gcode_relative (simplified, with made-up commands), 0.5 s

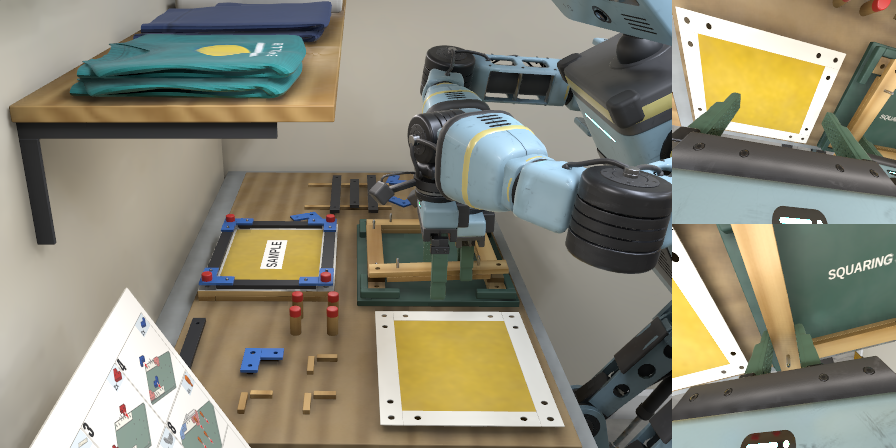R 387 51 71, -4 -10 -99, 0 -100 10, 29. L 461 231 153, 0 0 -100, 0 -100 0, 110. Base. Camera 576 1239 655, 3 -92 -39, -100 -3 -1

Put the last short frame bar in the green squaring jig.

T1 G91 G1 X0.1 Y0.1 Z-6.8 A-0.4 B1.5 C0.1 S0.0
